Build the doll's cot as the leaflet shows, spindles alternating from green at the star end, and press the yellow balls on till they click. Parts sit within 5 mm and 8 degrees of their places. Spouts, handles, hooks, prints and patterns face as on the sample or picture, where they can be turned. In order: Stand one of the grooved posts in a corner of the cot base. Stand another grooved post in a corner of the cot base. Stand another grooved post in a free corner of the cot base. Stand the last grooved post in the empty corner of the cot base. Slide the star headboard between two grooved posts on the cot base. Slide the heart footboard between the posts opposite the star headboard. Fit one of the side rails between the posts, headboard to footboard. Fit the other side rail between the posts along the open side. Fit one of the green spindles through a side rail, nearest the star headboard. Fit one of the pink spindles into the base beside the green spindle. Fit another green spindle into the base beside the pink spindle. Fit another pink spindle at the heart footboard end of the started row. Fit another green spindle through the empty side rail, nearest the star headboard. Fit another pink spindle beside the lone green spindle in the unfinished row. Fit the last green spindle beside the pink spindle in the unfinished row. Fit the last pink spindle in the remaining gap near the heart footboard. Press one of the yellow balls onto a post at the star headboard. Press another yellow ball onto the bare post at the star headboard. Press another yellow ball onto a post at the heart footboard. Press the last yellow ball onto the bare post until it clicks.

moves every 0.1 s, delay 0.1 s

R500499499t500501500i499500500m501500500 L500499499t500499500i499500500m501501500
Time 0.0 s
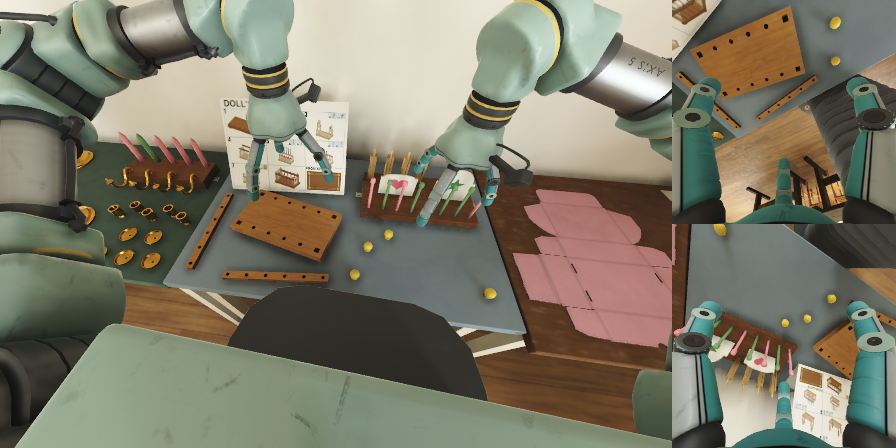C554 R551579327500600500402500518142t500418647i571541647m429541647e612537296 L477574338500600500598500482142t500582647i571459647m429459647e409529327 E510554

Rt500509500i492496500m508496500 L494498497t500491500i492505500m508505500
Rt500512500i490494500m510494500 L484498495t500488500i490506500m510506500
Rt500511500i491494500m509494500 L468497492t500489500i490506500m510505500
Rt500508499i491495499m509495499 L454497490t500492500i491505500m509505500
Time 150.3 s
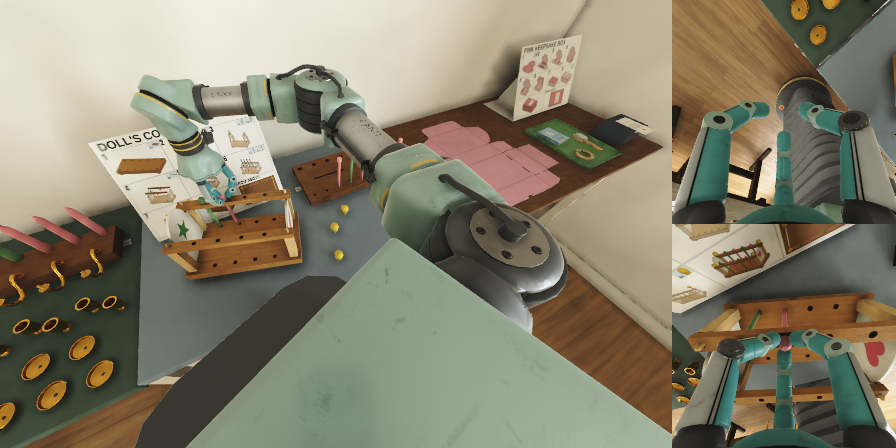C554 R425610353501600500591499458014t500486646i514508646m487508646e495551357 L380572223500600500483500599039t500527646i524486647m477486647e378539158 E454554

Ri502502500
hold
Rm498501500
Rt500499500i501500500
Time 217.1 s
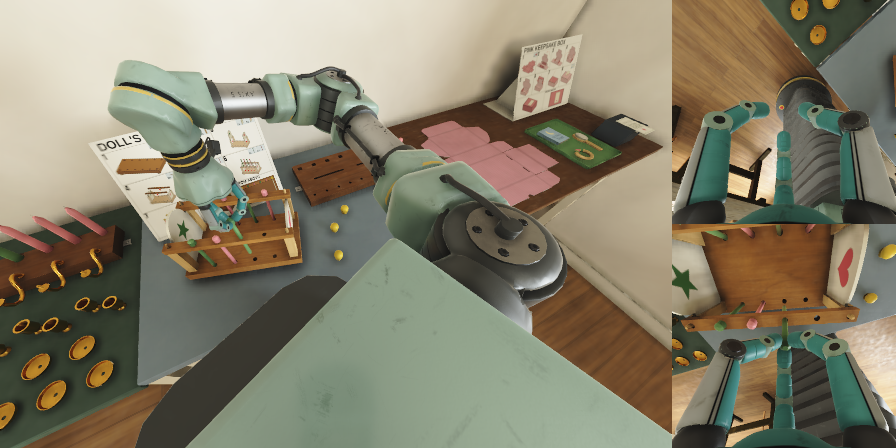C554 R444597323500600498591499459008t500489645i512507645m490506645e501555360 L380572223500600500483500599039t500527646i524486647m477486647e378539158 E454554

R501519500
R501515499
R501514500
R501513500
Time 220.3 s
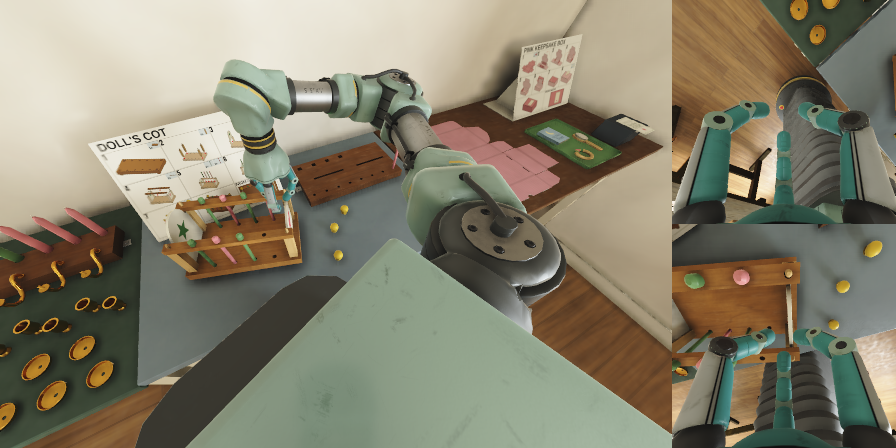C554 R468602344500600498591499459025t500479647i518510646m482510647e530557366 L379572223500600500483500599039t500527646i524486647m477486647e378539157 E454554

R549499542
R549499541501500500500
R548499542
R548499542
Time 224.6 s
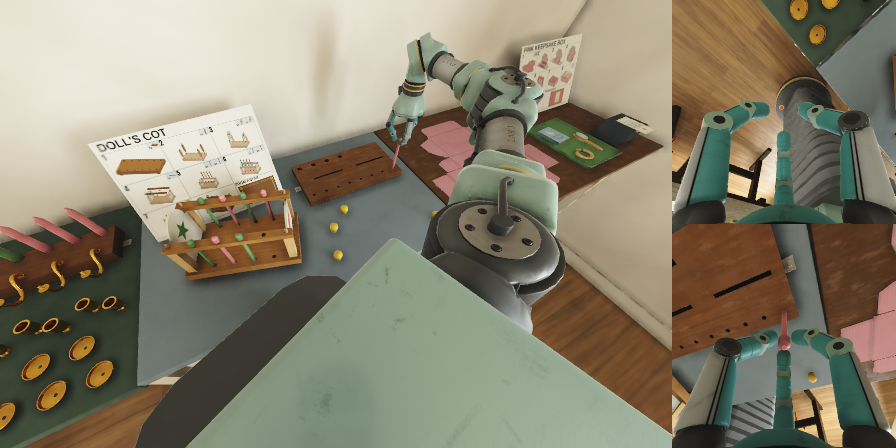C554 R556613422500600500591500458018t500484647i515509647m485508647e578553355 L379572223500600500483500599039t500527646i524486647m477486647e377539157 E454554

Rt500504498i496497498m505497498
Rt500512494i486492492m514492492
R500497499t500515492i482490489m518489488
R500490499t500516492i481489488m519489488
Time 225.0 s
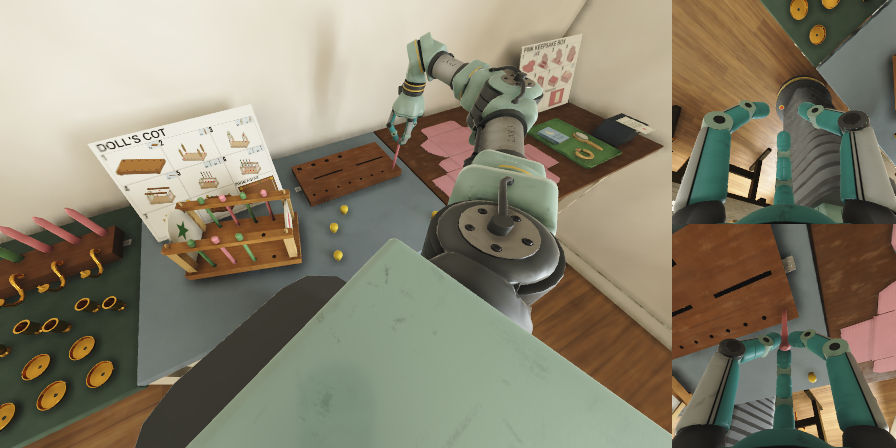C554 R556613422500600500591500458009t500488646i512507645m489506646e578553355 L379572223500600500483500599039t500527646i524486647m477486647e377539157 E454554

R500480499t500517490i478488485m522487485
R499469497i479488486
R497461495t500516491m520488486
R488456486t500515492i480488487m519489487
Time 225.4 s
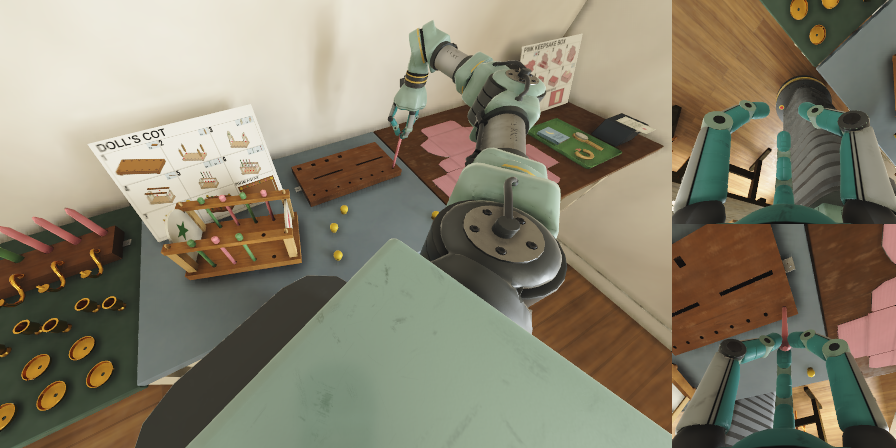C554 R556606422500600500591500458008t500489645i512507645m490506645e578552355 L379572223500600500483500599039t500527646i524486647m477486647e377539157 E454554

R478455477
R468460467
R462467461i481489488m518489488
R459476458t500514492m518490488
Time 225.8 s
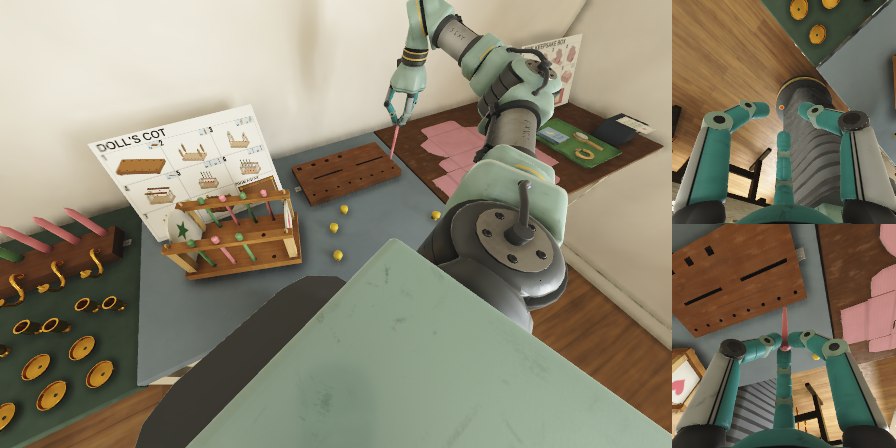C554 R547592414500600500591500458008t500489646i512506645m490506645e581548354 L379572223500600500483500599039t500527646i524486647m477486647e377539157 E454554

R457481456i482490488
R456485456i482490489m517490489
R456487455
R456488455
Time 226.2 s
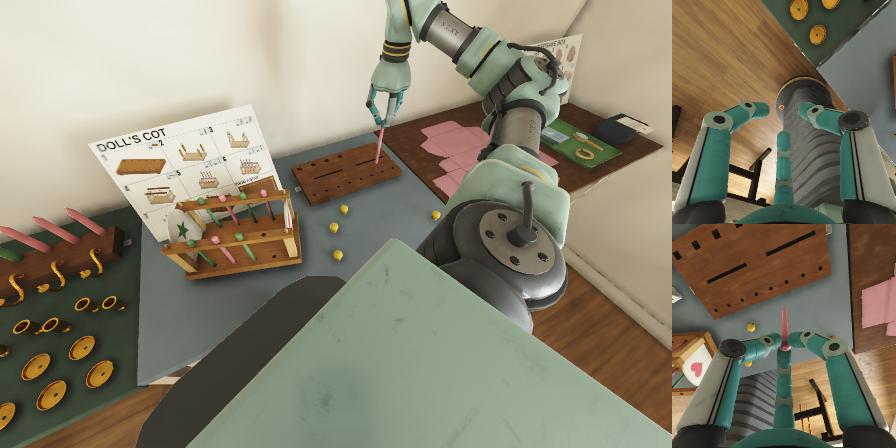C554 R532585399500600501591500458008t500489646i512507645m490506645e582547353 L379572223500600500483500599039t500527646i524486647m477486647e377539158 E454554

R456489454
R456489454
R455489455
R456489455
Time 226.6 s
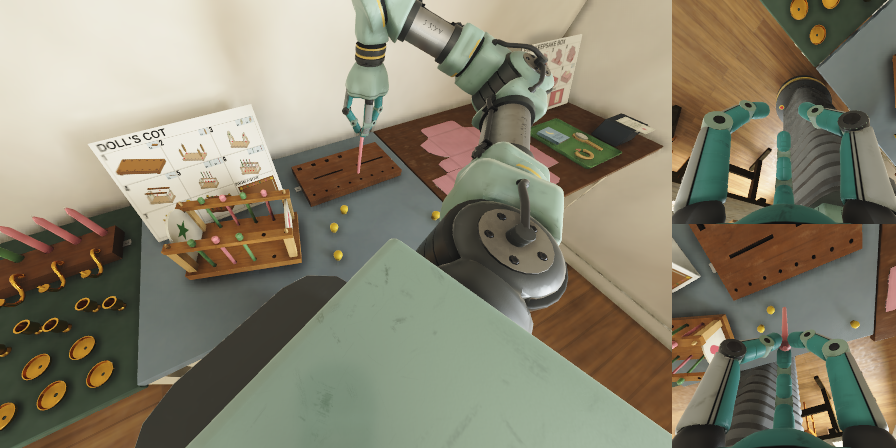C554 R516581383500600500591500458008t500489646i512507645m490506645e578546356 L379572223500600500483500599039t500527646i524486647m477486647e377539158 E454554

R456489455
R456489455
R456488456e459490513
R456488455e454488512
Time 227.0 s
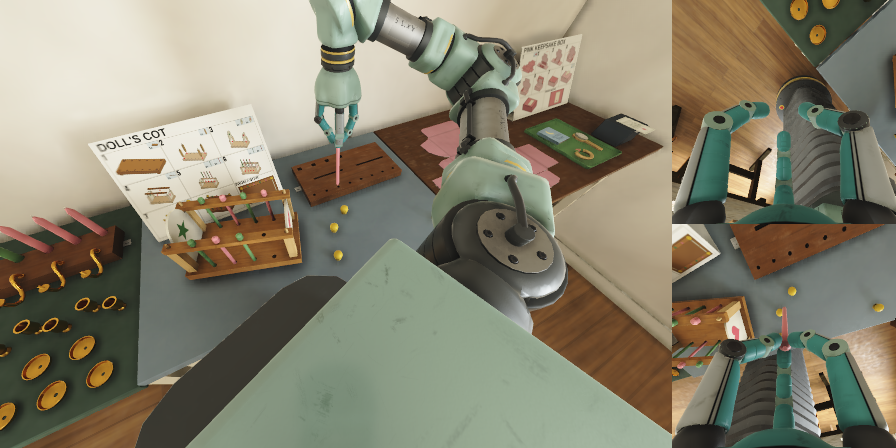C554 R499578367500600500591500458008t500489646i512507645m490506645e566545361 L379572223500600500483500599039t500527646i524486647m477486647e377539158 E454554

R457488455
R457489455
R457490455e444490506
R456490456e441490503
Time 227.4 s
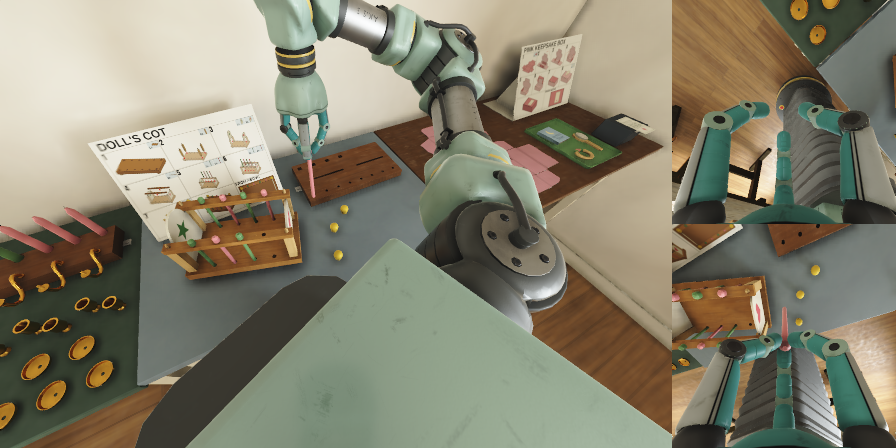C554 R483574351500600500591500458008t500489646i512507645m490506645e550541365 L379572223500600500483500599039t500527646i524486647m477486647e377539158 E454554

R456490456e438493500
R457491455e437497497
R458493456
R463497462e446494490
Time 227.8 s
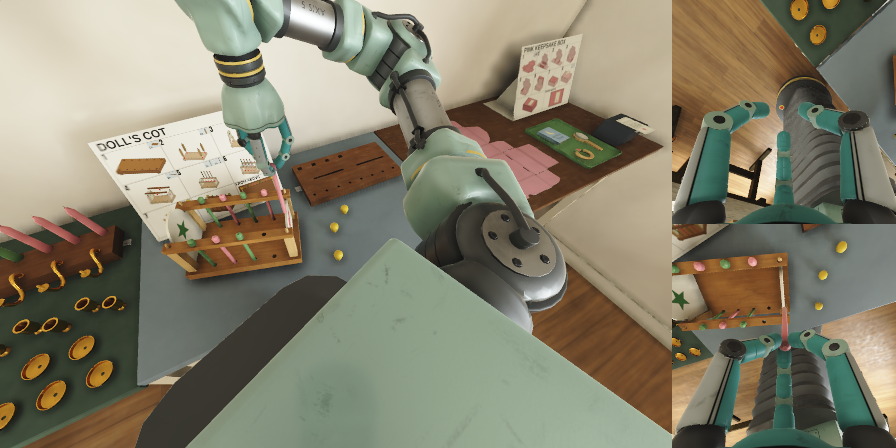C554 R467571335500600500591500458008t500489646i512507645m490506645e528538365 L379572223500600500483500599039t500527646i524486647m477486647e378539158 E454554

R470501469e459496491
R483507481
R493511491
R500510498
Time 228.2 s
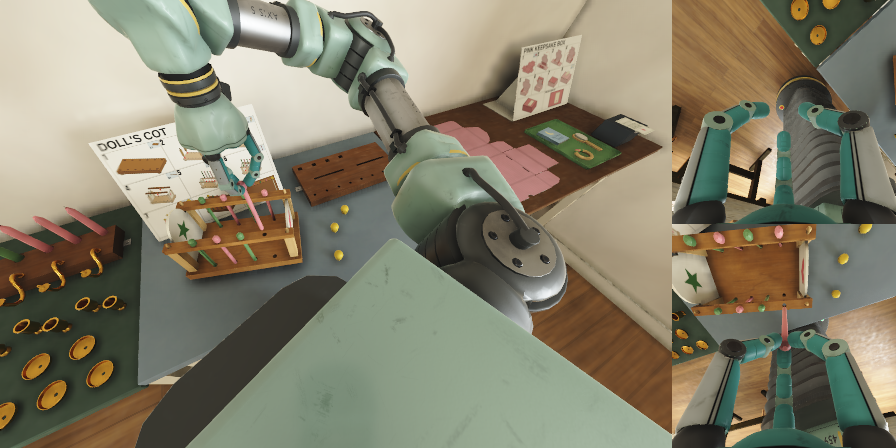C554 R457572325500600500591500458008t500489646i512507645m490506645e512536363 L380573223500600500483500599039t500527646i524486647m477486647e378539158 E454554

hold
hold
hold
Rm518491489
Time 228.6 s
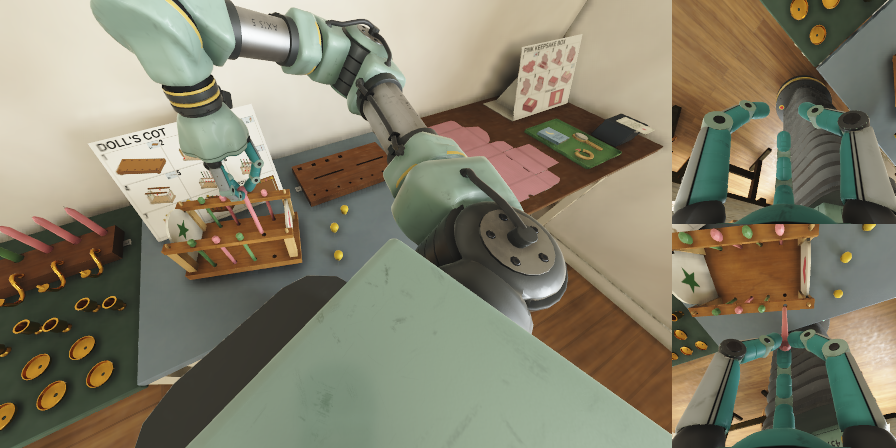C554 R457574325500600500591500458008t500489646i512507645m490506645e511539362 L379572223500600500483500599039t500527646i524486647m477486647e378539158 E454554

hold
R503499501
hold
R503500501
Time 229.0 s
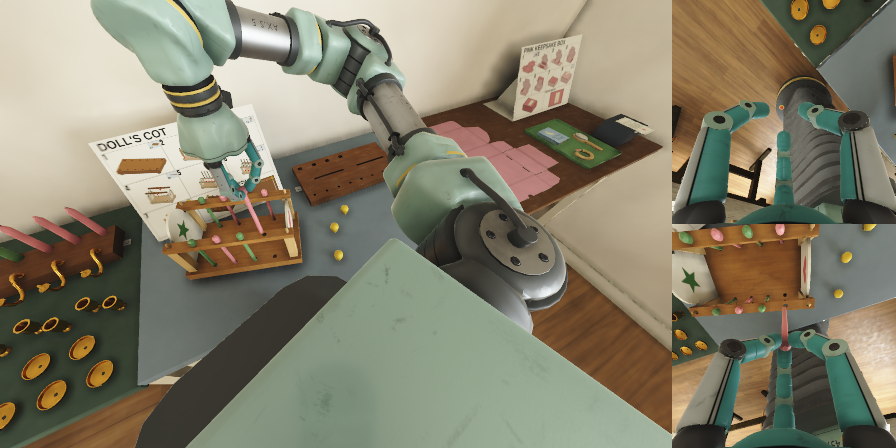C554 R457574325500600500591500458008t500489646i512507645m490506646e511539363 L379572223500600500483500599039t500527646i524486647m477486647e378539158 E454554

hold
hold
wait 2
R502499500499500500500
R502499499498500499500
